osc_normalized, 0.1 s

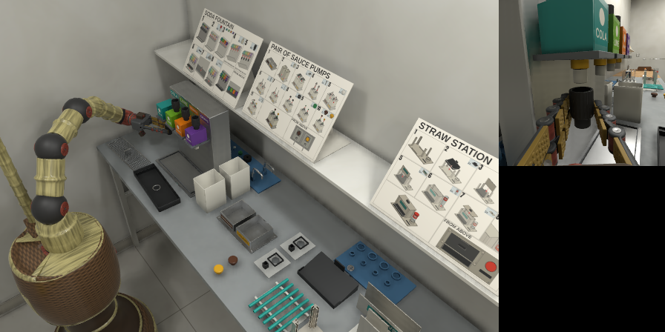R 667 226 188, 45 -89 1, -89 -45 1, 34. Base. Camera -65 -1351 1398, 47 60 -65, 78 -63 -2

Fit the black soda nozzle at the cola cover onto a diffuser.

[0.002, -0.001, 0.042, 0.028, -0.005, -0.001, 0.57, 0.000, 0.000, 0.000]
